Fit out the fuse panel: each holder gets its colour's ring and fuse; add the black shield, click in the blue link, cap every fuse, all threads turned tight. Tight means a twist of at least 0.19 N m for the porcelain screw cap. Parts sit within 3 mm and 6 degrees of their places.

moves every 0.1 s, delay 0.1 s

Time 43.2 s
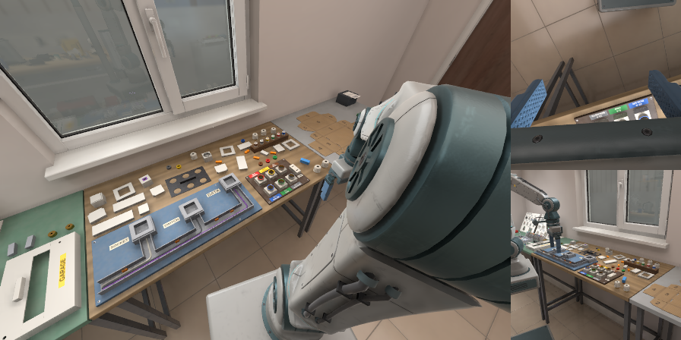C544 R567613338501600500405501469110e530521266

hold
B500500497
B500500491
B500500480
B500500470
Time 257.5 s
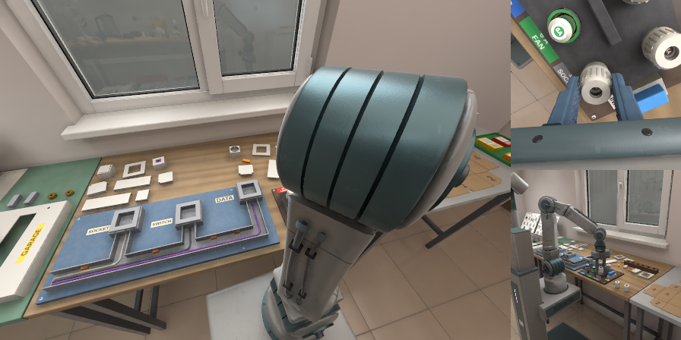C544 R568623336501600500530500595033e519521277

R501500500500560500500
R501500500500560500500e495501505
R501500500500560500500
R501500500500550500500
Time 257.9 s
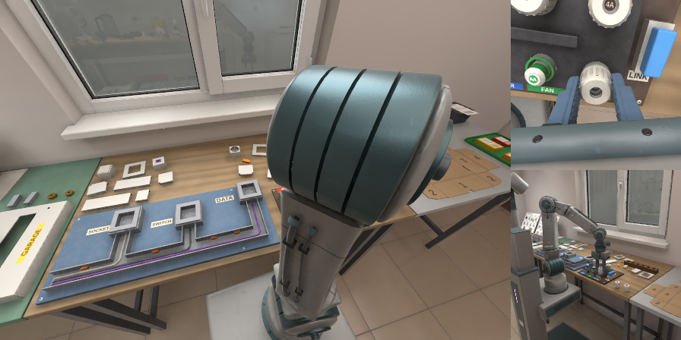C544 R568623336501600500593500536033e518521279

R501500500500527500500
hold
R500500500500501500500
hold
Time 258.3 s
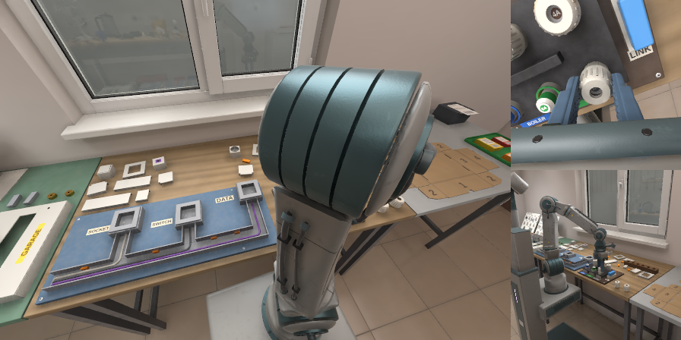C544 R568623336501600500599499490033e517521279

hold
R500500500500500500510
hold
hold
hold
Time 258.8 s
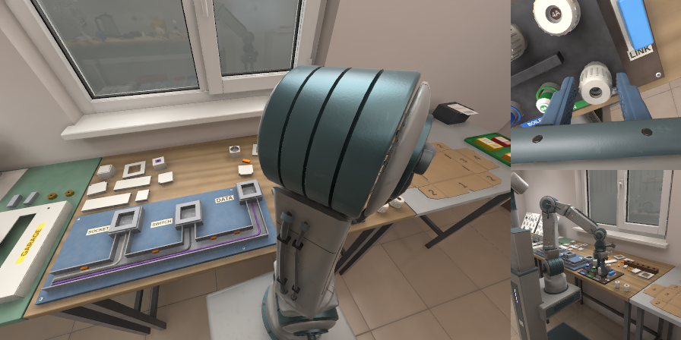C544 R568623336501600500599499490043e517521279

R500500500500490500500
R500500500500467500500
R500500500500449500500
R500500500500442500500
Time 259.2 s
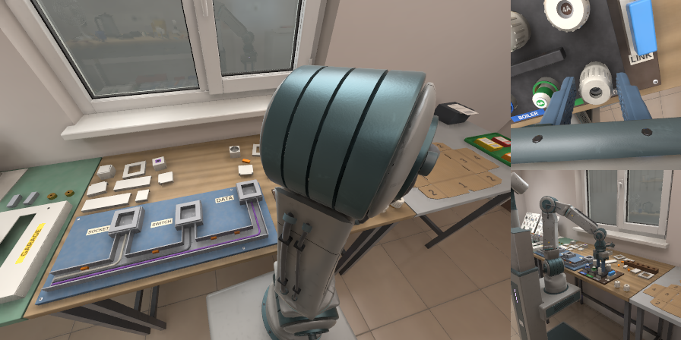C544 R568623336501600500599499512043e517521279

R500500500500441500500
R500500499500440500500e502500499
R500500499500440500500
R500500500500440500500
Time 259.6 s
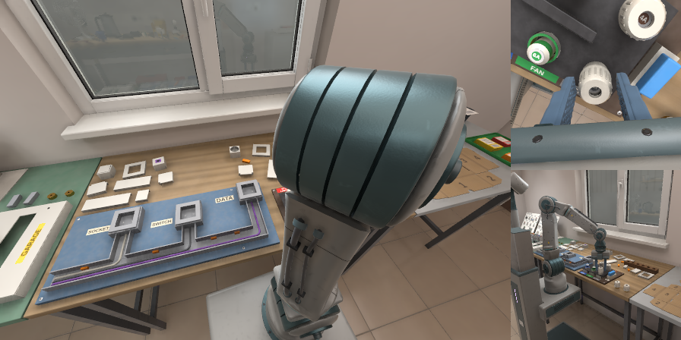C544 R568623336501600500554500584043e519521277

R501500500500440500500
R501500500500441500500
R500500500500441500500
R500500500499440500500
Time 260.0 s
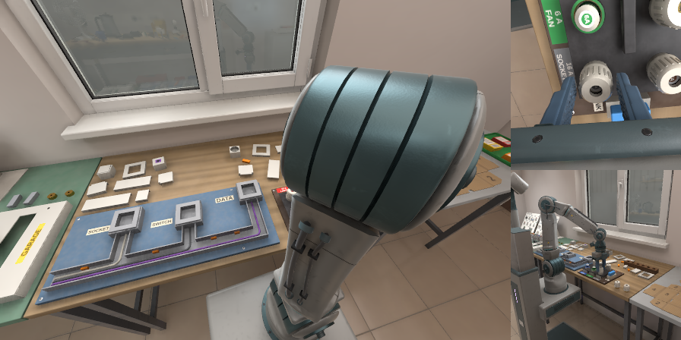C544 R568623336501600500468500595043e521521276

R500499500500440500500
R500500500500441500500e499501500
R500500500500441500500
R500500500500440500500
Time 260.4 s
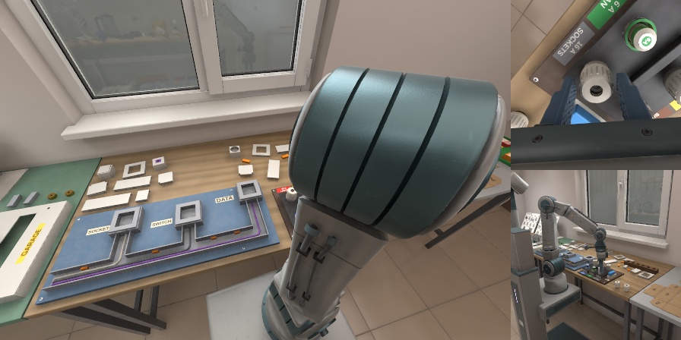C544 R568623336500600500406501534043e522521276

R500500500500440500500
R500500500500441500500
R500500500500441500500
R500500500500440500500
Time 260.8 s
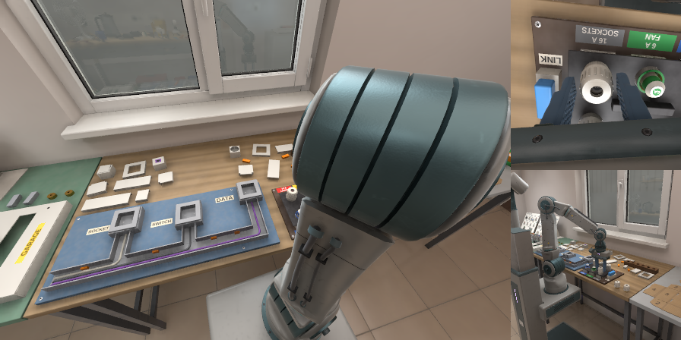C544 R568623336500600500414500448043e523521275

R500500500500440500500
R500500500500440500500
R500500500501440500500
R500500500501441500500
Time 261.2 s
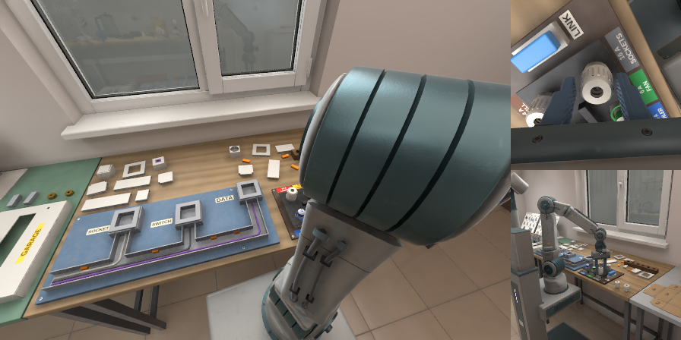C544 R568623336501600499487500401043e524521274

R500500500500450500500e498500501
R500500500500473500500
R500500500500492500460
R500500500500499500460
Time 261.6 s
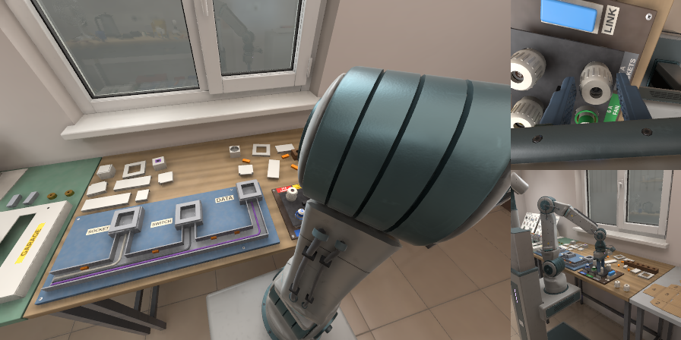C544 R569623336500600500552500415043e523521274

R500500500500500500466
hold
R500500500500510500500
R500500500500532500500
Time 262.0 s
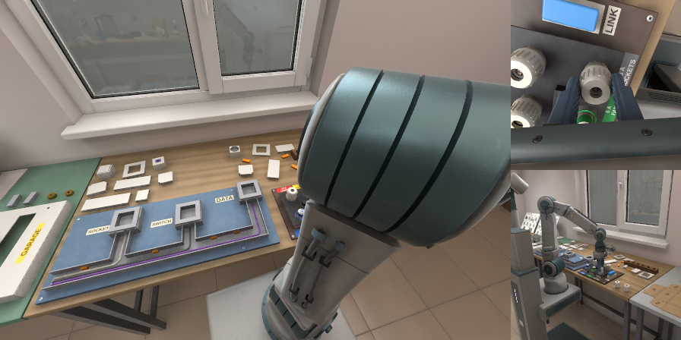C544 R568623336500600500554500416033e523521274

R500500500500551500500
R500501500500559500500
R500501500500560500500
R500501500500560500500
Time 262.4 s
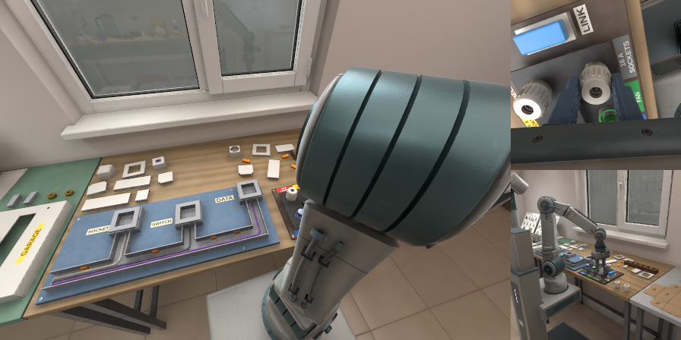C544 R568623336501600500491500400033e523521275

R500501501500559500500
R500501501500559500500
R500501501500560500500
R500501501500560500500e497500504
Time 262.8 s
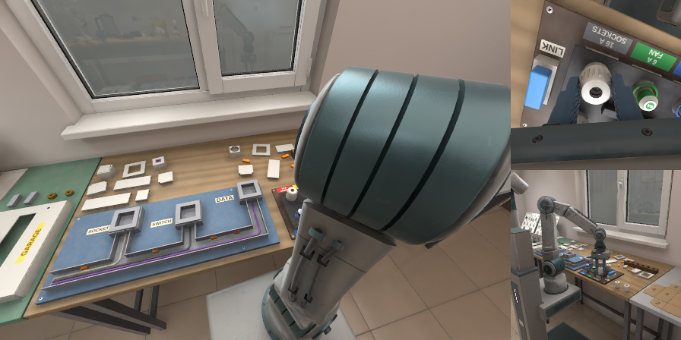C544 R568623336501600500417501444033e523521275

R500501501500560500500
R500501501500560500500
R501501501500560500500
R501501501500560500500
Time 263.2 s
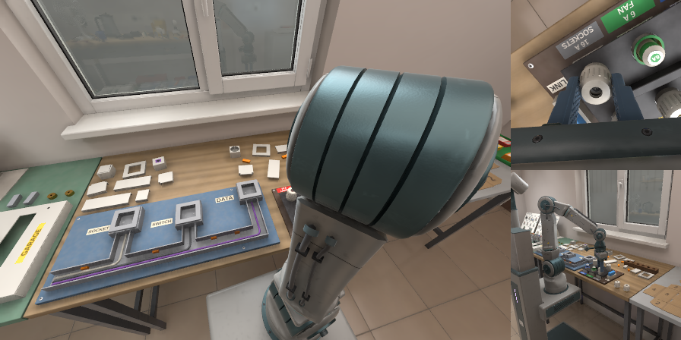C544 R568623336501600500405501530033e521521276

R501501501500560500500
R501501501500559500500
R501501501500559500500e497500504
R501501501500560500500
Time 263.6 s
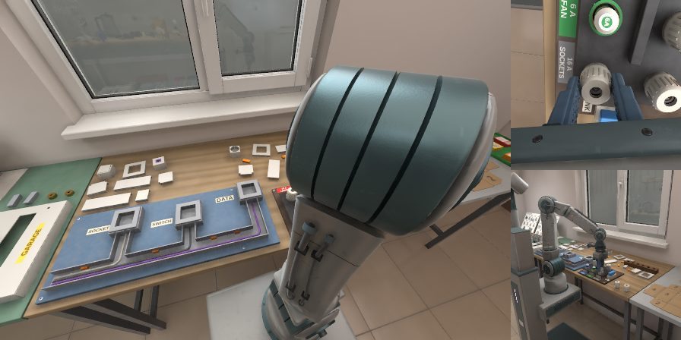C544 R568624336501600499464501593033e521521276

R501501501500560500500
R501501500500560500500
R501501500500560500500
R501501500500560500500e495501504
